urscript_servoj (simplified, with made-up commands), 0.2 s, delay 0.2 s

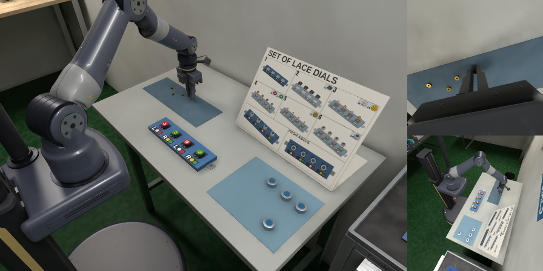R joints -18 63 64 1 53 17, 594 177 24, 0 1 -100, 1 -100 -1, 11. Torso joints 525. Base. Camera -6 -703 710, 45 61 -65, 77 -63 -6
servoj([-0.3164, 1.0932, 1.1216, 0.0096, 0.9198, 0.2981])
rq_move(229)
set_torso([0.525])
set_base([0.000, 0.000, 0.0000])

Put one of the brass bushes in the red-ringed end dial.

servoj([-0.3070, 0.9243, 1.3215, 0.0098, 0.8887, 0.2884])
rq_move(234)
set_base([0.000, 0.000, -0.0001])
